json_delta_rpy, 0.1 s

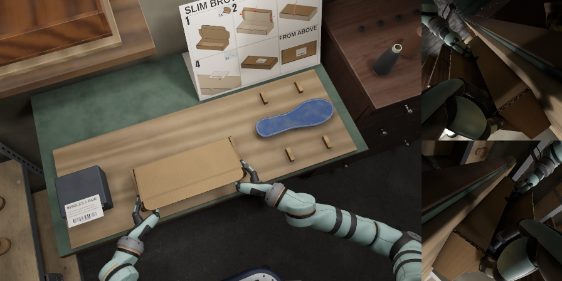R 495 -89 71, 99 -3 -17, 5 100 7, 2, tips 12 31 103, 18 45 104, 4 46 104. L 502 188 72, 99 -1 -17, 0 100 -7, 0, tips 13 -34 102, 19 -44 103, 4 -46 104. Base. Camera 244 88 993, 35 -13 -93, -36 -93 0

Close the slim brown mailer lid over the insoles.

{"right": {"grip": 0.07, "thumb": {"thumb_x": 0.3, "thumb_y": -1.1, "thumb_z": -0.4}, "index": {"index_x": 0.1, "index_y": 1.4, "index_z": -0.1}, "middle": {"middle_x": 0.0, "middle_y": 1.6, "middle_z": -0.2}}}
